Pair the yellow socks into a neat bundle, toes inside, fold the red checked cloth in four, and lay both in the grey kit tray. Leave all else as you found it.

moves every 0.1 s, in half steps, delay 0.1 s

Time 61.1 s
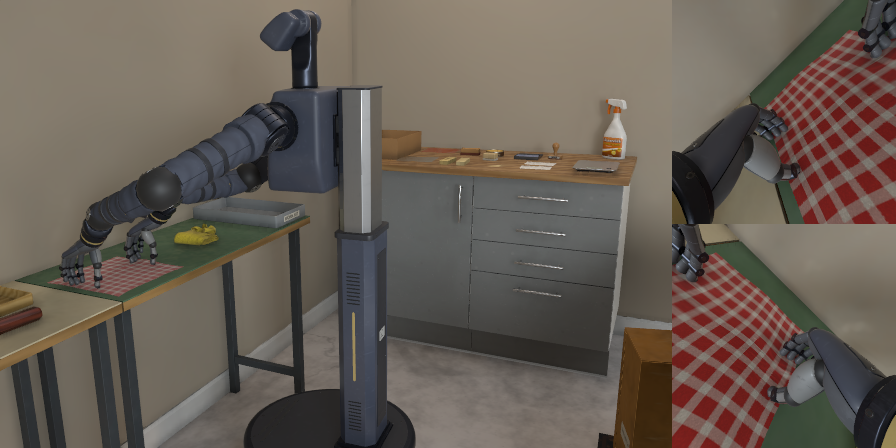C514 R355644712500600500406500535053t515512624i521579625m504580625r487580622l472581609e428594767 L331643666500600500584500446053t515489624i521420625m504421625r488420622l472419609e402569597

Ri500495500r500495500l500495500 Lt500495500i500505500m500504500r500505500l500504500
R499510502t500505500i500495500m500496500r500495500l500495500 L501514498t500495500i500505500m500504500r500505500l500504500
Ri500495500m500496500r500495500l500495500 Li500505500m500504500r500505500l500505500
Rt500505500i500495500m500496500r500495500l500495500 Lt501495500i500505500m500504500r500505500l500505500
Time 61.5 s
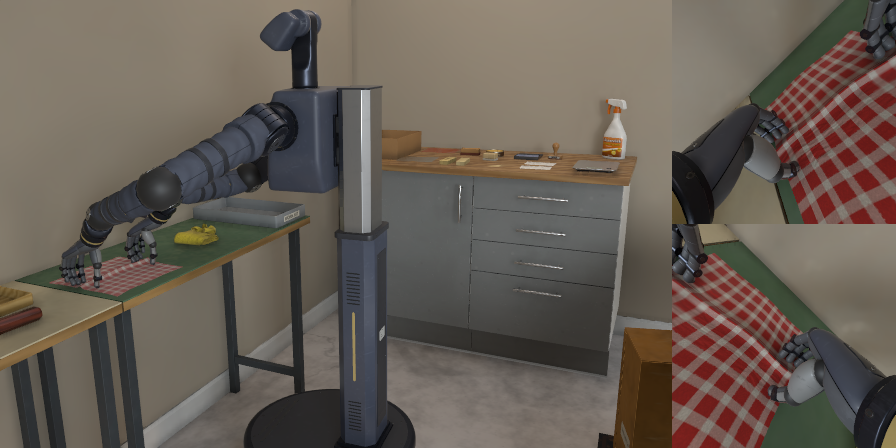C514 R355643712500600500407500536046t515513625i521575625m504575625r487574622l472575609e428594767 L331643666500600500584501446047t514486624i521424625m504425625r488426622l472424609e402569597

Rt500506500i500495500m500496500r500495500l500495500 Lt501495500i500505500m500504500r500505500l500505500
Ri500495500m500496500r500495500l500495500 Lt501495500i500505500m500504500r500505500l500505500
Rt500506500i500495500m500496501r500495500l501495500 Lt501494500i500505500m500504500r500505500l500505500
Rt500507500i500495500m500496501r500495500l501495500 Li500506500m500504500r500505500l500505500
